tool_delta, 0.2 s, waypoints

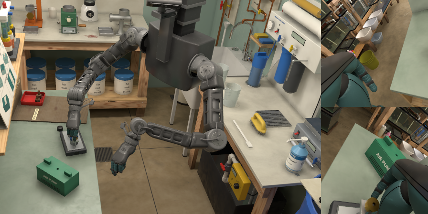R -298 1237 1545, -1 100 2, -2 2 -100, 14, tips 14 26 125, 16 67 125, 7 44 66, -10 42 58. L -51 1154 1234, 0 100 -1, 54 1 84, 16, tips 15 -25 124, 15 -69 126, 7 -43 74, -10 -40 66. Base. Camera 1342, 6 54 84, 99 -12 0

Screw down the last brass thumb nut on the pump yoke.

R499499500499500450499t500500500i500501500m499500505r500499505 L500499500500500500501t500500500i500500500m499500500r500500500 B500500500
